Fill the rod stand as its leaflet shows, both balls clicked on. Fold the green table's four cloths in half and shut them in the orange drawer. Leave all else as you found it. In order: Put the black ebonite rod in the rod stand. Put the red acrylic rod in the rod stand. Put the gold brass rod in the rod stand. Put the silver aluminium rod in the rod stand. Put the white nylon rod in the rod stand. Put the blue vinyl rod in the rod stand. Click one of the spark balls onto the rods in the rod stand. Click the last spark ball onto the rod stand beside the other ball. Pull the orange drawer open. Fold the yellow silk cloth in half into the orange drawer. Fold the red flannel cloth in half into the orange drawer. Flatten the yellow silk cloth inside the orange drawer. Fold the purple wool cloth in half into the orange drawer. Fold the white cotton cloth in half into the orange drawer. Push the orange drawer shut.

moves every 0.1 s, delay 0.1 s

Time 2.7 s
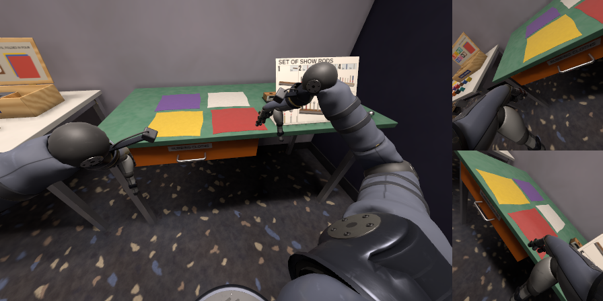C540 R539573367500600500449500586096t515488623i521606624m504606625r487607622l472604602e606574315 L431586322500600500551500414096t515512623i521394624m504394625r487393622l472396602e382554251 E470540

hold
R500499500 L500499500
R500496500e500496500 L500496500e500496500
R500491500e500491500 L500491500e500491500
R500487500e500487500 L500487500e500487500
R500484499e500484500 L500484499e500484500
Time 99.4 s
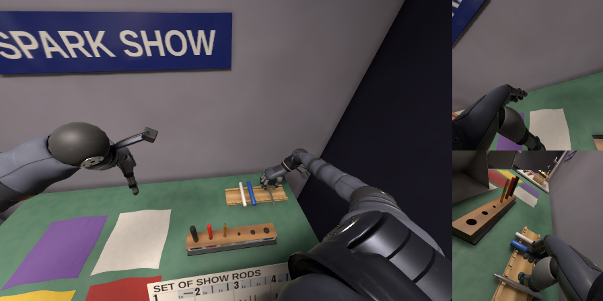C540 R558663370495600492400495494028t515525625i521568625m504568625r487569622l472571610e602595306 L431586322500600500551500414096t515512623i521394624m504394625r487393622l472396602e382554251 E470540

R509530509509497497500
R504533505504498498500
R501529502
R500521501
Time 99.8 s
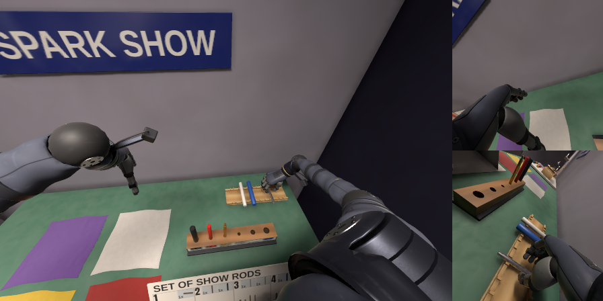C540 R562676374500600502401500489028t515525625i521568625m504568625r487569622l472571610e598600307 L431586322500600500551500414096t515512623i521394624m504394625r487393622l472396602e382554251 E470540

R500512500
hold
hold
hold
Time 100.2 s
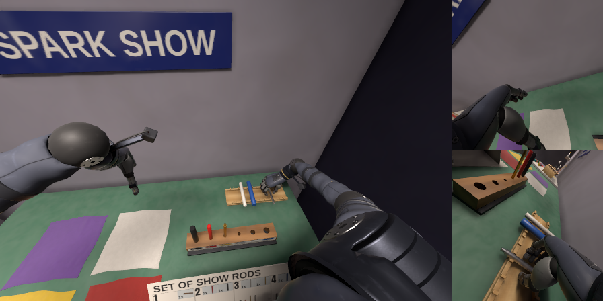C540 R562680374500600503401500489028t515525625i521568625m504568625r487569622l472571610e595603308 L431586322500600500551500414096t515512623i521394624m504394625r487393622l472396602e382554251 E470540

Rt501507500i500497500m500496501
Rt501510499i501493498m500493497
Rt501511499i501493498m500493497
Rt501511498i500493498m500493497
Rt501511498i499494498m500494497
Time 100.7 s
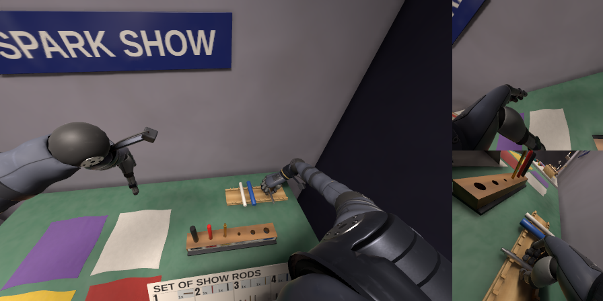C540 R562680374500600503401500489013t516534624i522562624m504561623r487569622l472571610e595603308 L431586322500600500551500414096t515512623i521394624m504394625r487393622l472396602e382554251 E470540

Rt501511497i499494498m500493497
Rt501514496i499493497
Rt500514496m500493497
hold
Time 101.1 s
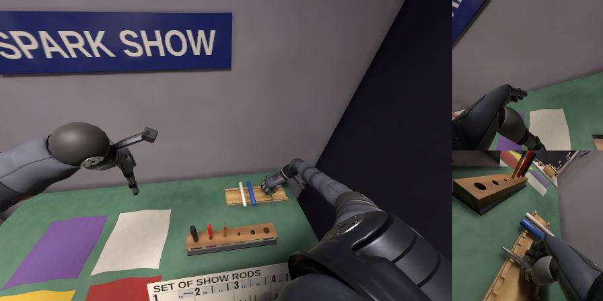C540 R562680374500600503401500489007t516537624i521559623m504559622r487569622l472571610e595603308 L431586322500600500551500414096t515512623i521394624m504394625r487393622l472396602e382554251 E470540

Rt499514496
Rt499515495
hold
R500498500
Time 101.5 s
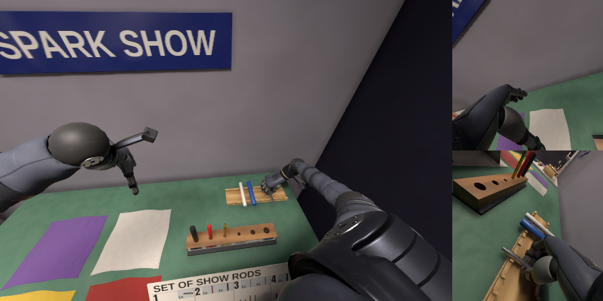C540 R562680374500600503401500489007t515537625i521559623m504559622r487569622l472571610e595603308 L431586322500600500551500414096t515512623i521394624m504394625r487393622l472396602e382554251 E470540

R500488500
R500476500e515486498
R500465498
R500459495499501501500
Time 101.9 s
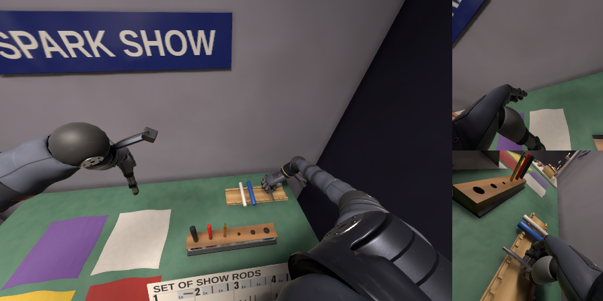C540 R562675374500600503401500489007t515537625i521559623m504559622r487569622l472571610e598600307 L431586322500600500551500414096t515512623i521394624m504394625r487393622l472396602e382554251 E470540

R498458491496502502500
R494463488493503503500
R490475488489504504500
R488487490486506505500
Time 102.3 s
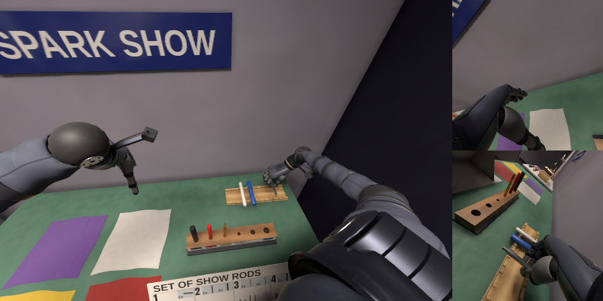C540 R561658371498600498400498492007t515537625i521559623m504559622r487569622l472571610e606591305 L431586322500600500551500414096t515512623i521394624m504394625r487393622l472396602e382554251 E470540

R487494491484506506500
R487495491485506506500
R487494490485506505500
R487494490485506505500
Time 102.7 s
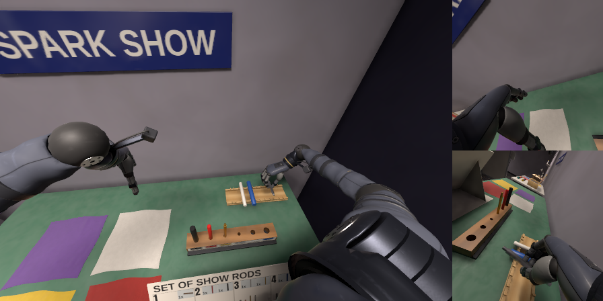C540 R555654365489597477401489502007t515537625i521559623m504559622r487569622l472571610e604592306 L431586322500600500551500414096t515512623i521394624m504394625r487393622l472396602e382554251 E470540

R487495490485506505500
R487495491485506505500
R487495491485507505500
R487495491485507506500
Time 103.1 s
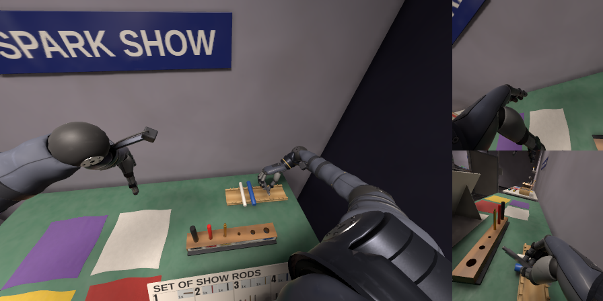C540 R549652361480588458402484514007t515537625i521559623m504559622r487569622l472571610e601595308 L431586322500600500551500414096t515512623i521394624m504394625r487393622l472396602e382554251 E470540

R488496490485506506500
R488495490485506506500
R487495490485506505500
R487496489485506505500e499505497
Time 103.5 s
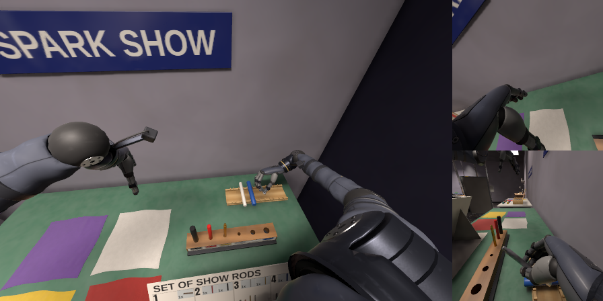C540 R543649356468575442406480527007t515537625i521559623m504559622r487569622l472571610e599599307 L431586322500600500551500414096t515512623i521394624m504394625r487393622l472396602e382554251 E470540

R487496489485506505500
R487496489485506505500
R487496490485507506500
R488496489485507506500
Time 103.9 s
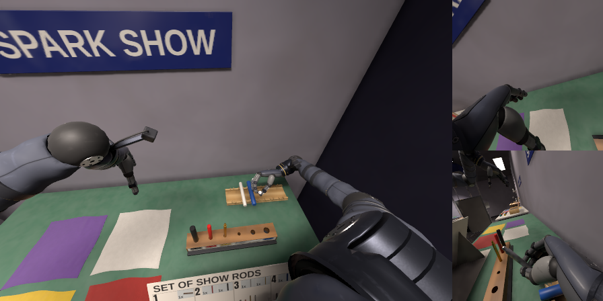C540 R537646351457558430410481540007t515537625i521559623m504559622r487569622l472571610e599601305 L431585322500600500551500414096t515512623i521394624m504394625r487393622l472396602e382554251 E470540

R488496489485506505500
R487496489485506505500
R487496489485506505500
R487496488485506506500
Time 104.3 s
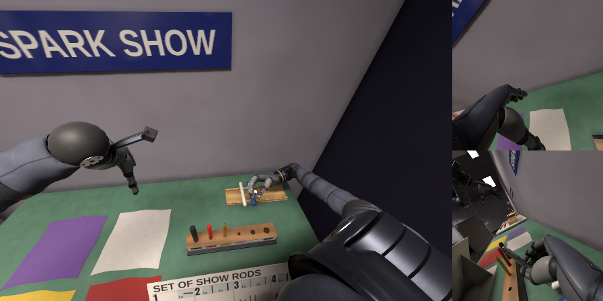C540 R532644346446537424416484552007t515537625i521559623m504559622r487569622l472571610e598605301 L431585322500600500551500414096t515512623i521394624m504394625r487393622l472396602e382554251 E470540

R486496488485507506500
R487496487485507505500
R486498482486506505500e501511478
R485500475487505505500e501513472
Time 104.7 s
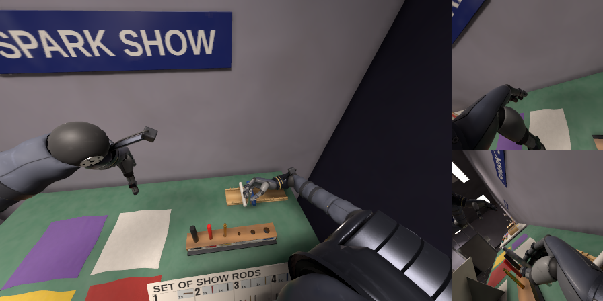C540 R526641341437516424423491563007t515537625i521559623m504559622r487569622l472571610e599609295 L431585322500600500551500414096t515512623i521394624m504394625r487393622l472396602e382554251 E470540

R486504466492504503500
R488508461496502501500
R489513462
R489517468
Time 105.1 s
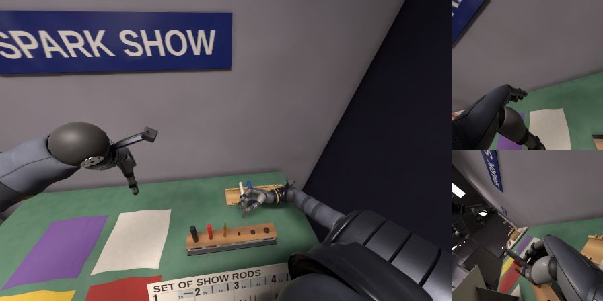C540 R520643328432503427426496568007t515537625i521559623m504559622r487569622l472571610e601613282 L431586322500600500551500414096t515512623i521394624m504394625r487393622l472396602e382554251 E470540

R490518478
R493517488
R496511496
R499504499
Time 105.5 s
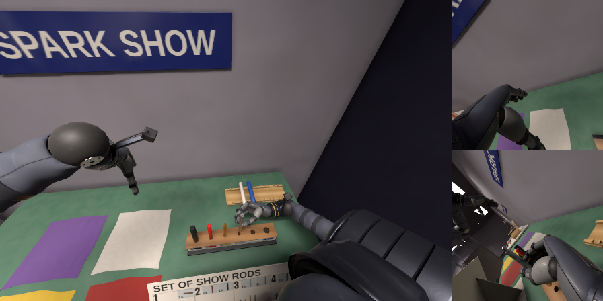C540 R516650318432503427427496568007t515537625i521559623m504559622r487569622l472571610e600616276 L431586322500600500551500414096t515512623i521394624m504394625r487393622l472396602e382554251 E470540

hold
hold
R500504500502500499500
R499508500503499498500
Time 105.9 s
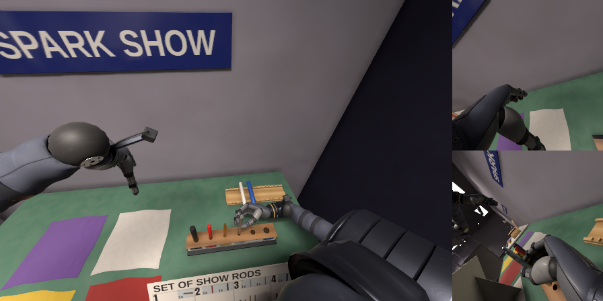C540 R515651317432503426426496568007t515537625i521559623m504559622r487569622l472571610e599616276 L431586322500600500551500414096t515512623i521394624m504394625r487393622l472396602e382554251 E470540

R499507500
R500504500
R500504499
R500504499
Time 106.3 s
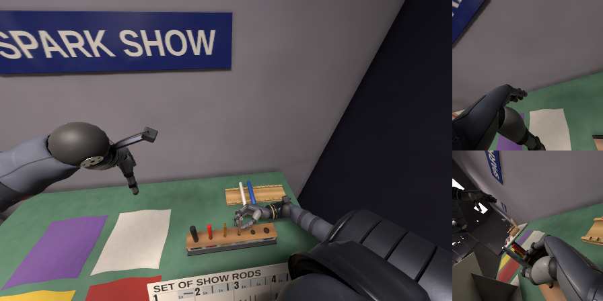C540 R515654317433506426426496567007t515537625i521559623m504559622r487569622l472571610e598617276 L431586322500600500551500414096t515512623i521394624m504394625r487393622l472396602e382554251 E470540

R500505500
R500506500
R500508500
R500509500
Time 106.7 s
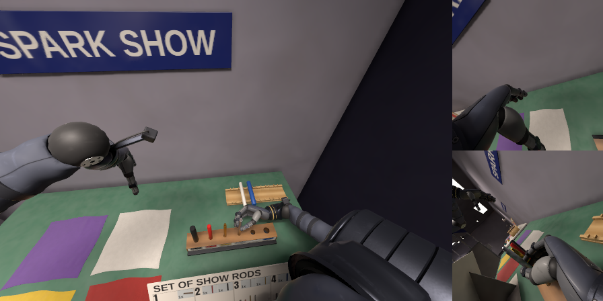C540 R515656317433506426426496567007t515537625i521559623m504559622r487569622l472571610e597618277 L431586322500600500551500414096t515512623i521394624m504394625r487393622l472396602e382554251 E470540

R500506500
hold
hold
hold
R500504499
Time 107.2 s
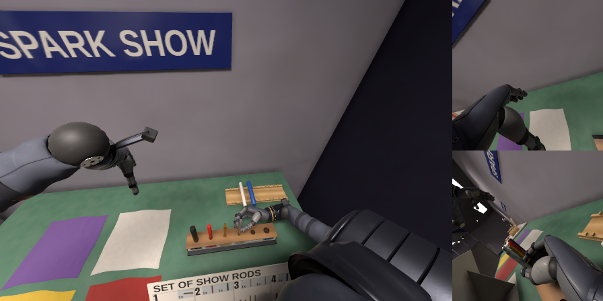C540 R515659317433506426426496567007t515537625i521559623m504559622r487569622l472571610e595619277 L431586322500600500551500414096t515512623i521394624m504394625r487393622l472396602e382554251 E470540

R500508499
R500509500
R500508500
hold
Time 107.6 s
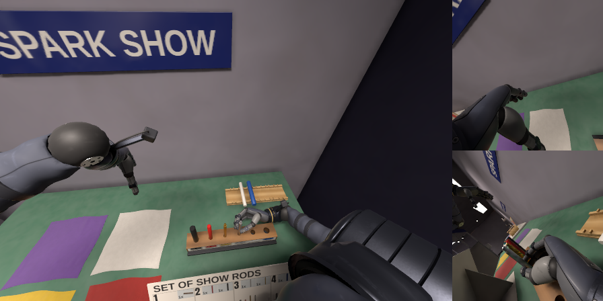C540 R515662317433506426426496567007t515537625i521559623m504559622r487569622l472571610e594620277 L431586322500600500551500414096t515512623i521394624m504394625r487393622l472396602e382554251 E470540

hold
R500500500
hold
Rt500511496i500495498m500495498
Rt500504499i500498499m500498499
Rt500499500i500501500m500501500r500501500l500501500
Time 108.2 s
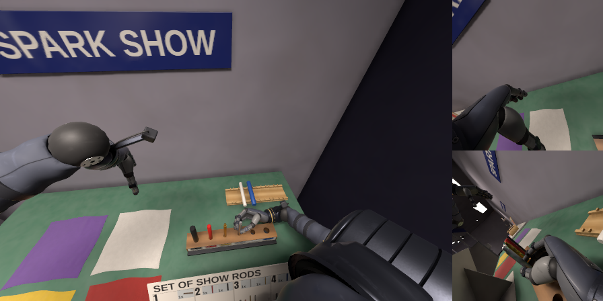C540 R515663317433506426426496567007t515537625i521559623m503559622r487569622l472571610e593621277 L431586322500600500551500414096t515512623i521394624m504394625r487393622l472396602e382554251 E470540

Rt500498500i500502500m500502500r500503500l500503500
Rt500497499i500503500m500503500r500504500l500504500
Rt500496499i500504500m500504500r500505500l500505500
Rt500490500i500507502m500507502
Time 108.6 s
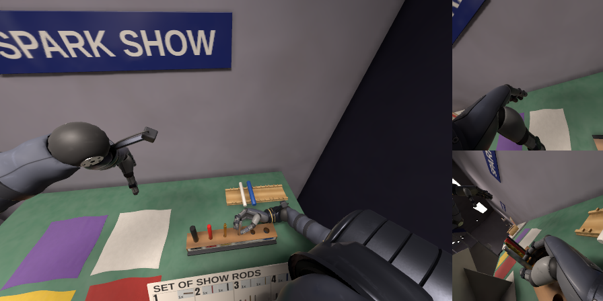C540 R515663317433506426426496567013t515534624i521562623m503561622r487573622l472574610e593621277 L431586322500600500551500414096t515512623i521394624m504394625r487393622l472396602e382554251 E470540

Rt500492500r500499500l500499500
Ri500502501m501503502r500496500l500496500
Ri500500501m501501502r500494500l501495500
Ri500500501
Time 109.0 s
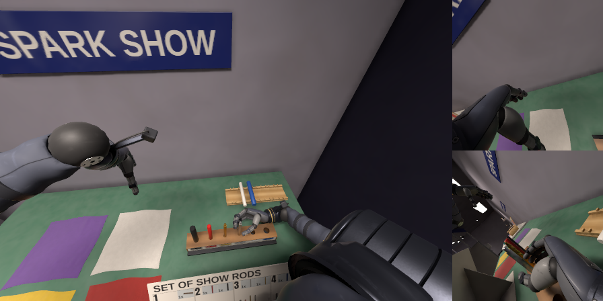C540 R515663317433506426426496567027t515526624i521567625m504568624r487572622l472574610e593621277 L431586322500600500551500414096t515512623i521394624m504394625r487393622l472396602e382554251 E470540

hold
hold
R507497508t500498500i500503500m500503500r500502500l500501500
R514494516501500500500e505493512
R518490524504499498500t500498500i500502500
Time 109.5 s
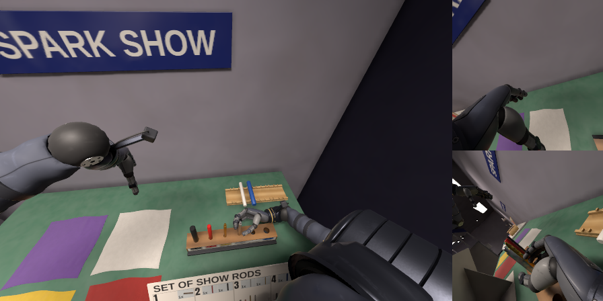C540 R516662318433506426426496567028t515525624i521568626m504568625r487569622l473572610e593620278 L431586322500600500551500414096t515512623i521394624m504394625r487393622l472396602e382554251 E470540

R517489527508497497500
R511489524512495496500
R503491518514494495500
R499491515515494495500
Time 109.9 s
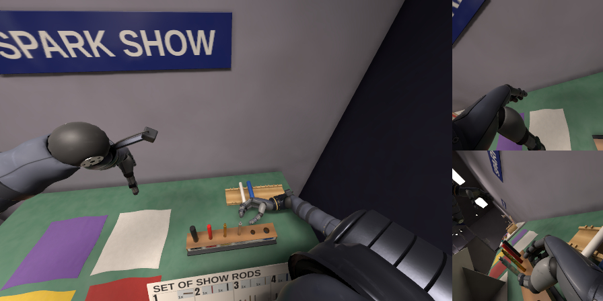C540 R523658328436516425423492563032t515523624i521570626m504571625r487571622l473572610e595616286 L431586322500600500551500414096t515512623i521394624m504394625r487393622l472396602e382554251 E470540

R499492514515494495500
R499492515515494495500
R499492515514494494500
R499492514514494494500
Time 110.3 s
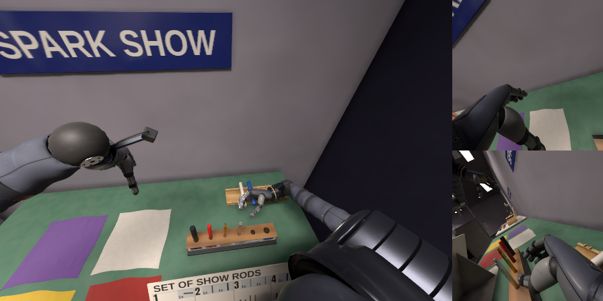C540 R523656335445537425417484553032t515523624i521570626m504571625r487571622l473572610e596613293 L431586322500600500551500414096t515512623i521394624m504394625r487393622l472396602e382554251 E470540

R499492514515493495500
R499492513515493495500
R500492513515494495500
R499492513515494495500
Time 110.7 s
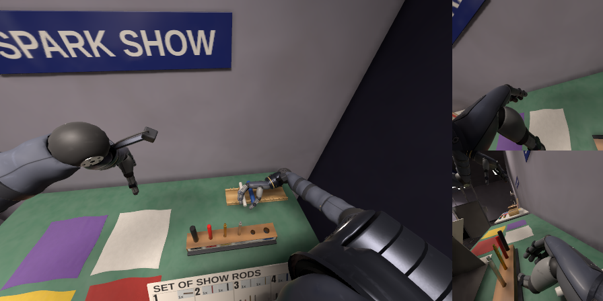C540 R523653341456557431411481541032t515523624i521570626m504571625r487571622l473572610e596609298 L431586322500600500551500414096t515512623i521394624m504394625r487393622l472396602e382554251 E470540

R499492514515494495500
R499494514515494495500
R499497513515494494500
R499501512515494494500
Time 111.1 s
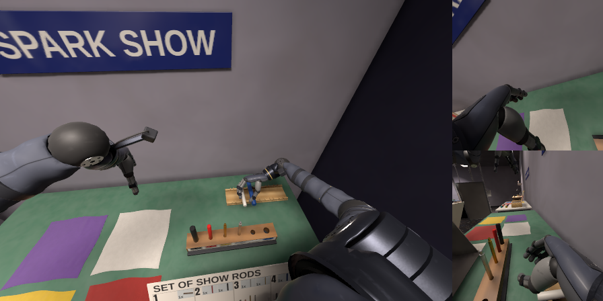C540 R523651348467574442406480528032t515523624i521570626m504571625r487571622l473572610e596606303 L431586322500600500551500414096t515512623i521394624m504394625r487393622l472396602e382554251 E470540

R500505512514494495500
R499509512514494495500
R499510512515494495500
R499510512515494495500e498496506
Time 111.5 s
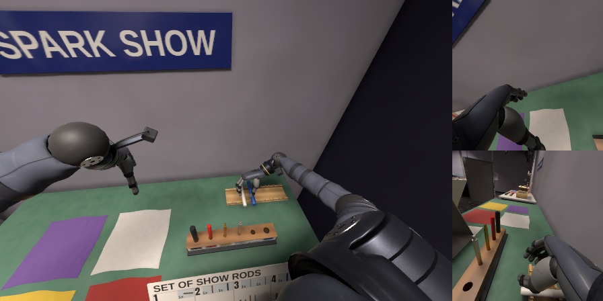C540 R523653354478587457403483516032t515523624i521570626m504571625r487571622l473572610e595604306 L431586322500600500551500414096t515512623i521394624m504394625r487393622l472396602e382554251 E470540

R499510512515494495500
R499510512515494495500
R499511512515494495500
R500511512515494495500
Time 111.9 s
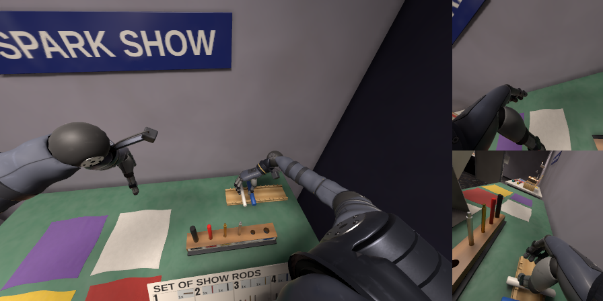C540 R523658360488596476401488504032t515523624i521570626m504571625r487571622l473572610e594603308 L431586322500600500551500414096t515512623i521394624m504394625r487393622l472396602e382554251 E470540

R499512512515494495500
R499517511515494495500
R499523510513495495500
R500530507508497497500
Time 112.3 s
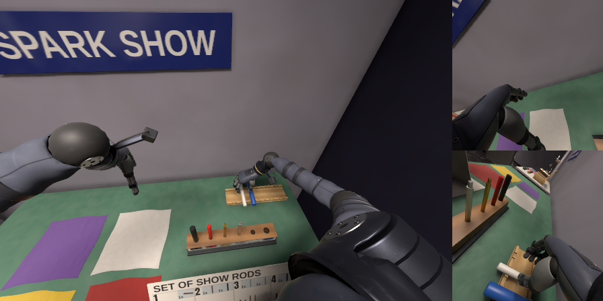C540 R523664366496600497400496493032t515523624i521570626m504571625r487571622l473572610e592604309 L431586322500600500551500414096t515512623i521394624m504394625r487393622l472396602e382554251 E470540

R500533504504498499500
R500529501
R500521501
R500511501
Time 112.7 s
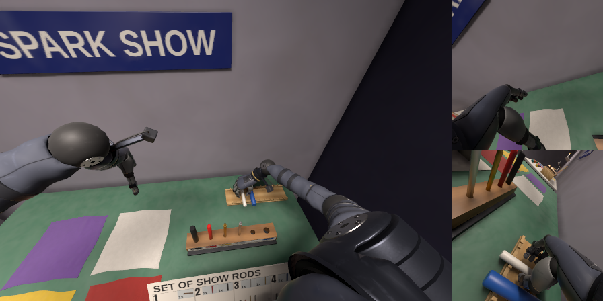C540 R523677368499600504401500489032t515523624i521570626m504571625r487571622l473572610e588609308 L431586322500600500551500414096t515512623i521394624m504394625r487393622l472396602e382554251 E470540

hold
hold
hold
R501498500
